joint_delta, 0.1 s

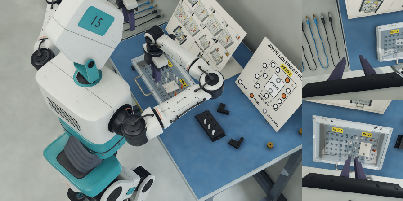R joints 99 23 -86 109 -80 94 -72, 377 -45 81, 0 0 -100, -36 -93 0, 15. L joints 102 41 -86 84 -82 103 -157, 514 241 129, 0 0 -100, -36 -93 0, 56. Torso joints 291. Base. Camera -398 -762 1402, 41 40 -82, 66 -75 -4

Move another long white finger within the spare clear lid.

R508459505451506508494500 B500500500
